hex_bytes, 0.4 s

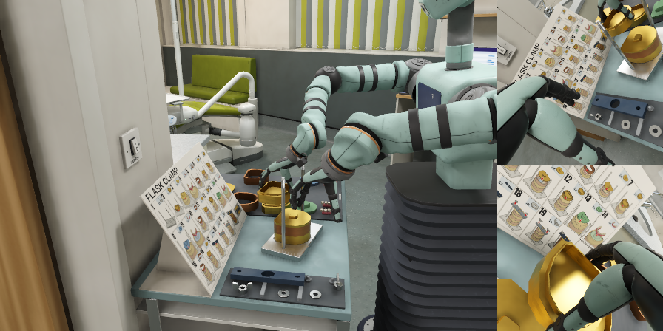R 71 488 1080, 0 100 0, -89 0 46, 81, tips 12 -8 104, 17 96 100, 3 96 102. L 127 377 729, 0 100 0, 71 0 -70, 81, tips 13 10 103, 18 -89 104, 3 -90 105. Base. Camera 1396, -1 35 94, 100 4 0

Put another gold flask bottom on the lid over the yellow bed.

8FA53893B7FF80181B0D8800800800800800800800800800800800800800800800000800800800800800800800800800800800800
